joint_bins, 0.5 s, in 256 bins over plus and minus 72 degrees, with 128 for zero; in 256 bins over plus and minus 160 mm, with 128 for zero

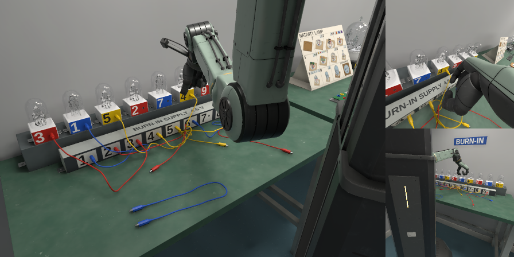R joints 52 -6 111 -10 -67 41, 372 -383 179, 28 2 -96, 5 -100 -1, 12, tips 22 35 128, 24 79 130, 8 52 89, -14 48 80. Torso joints 836. Base. Camera 9 427 554, 34 -79 -51, -92 -39 0

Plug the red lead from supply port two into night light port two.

144 125 131 180 120 52 26 128 128 128 128 128 128 128 128 128 128 128 128 128 128 128 128
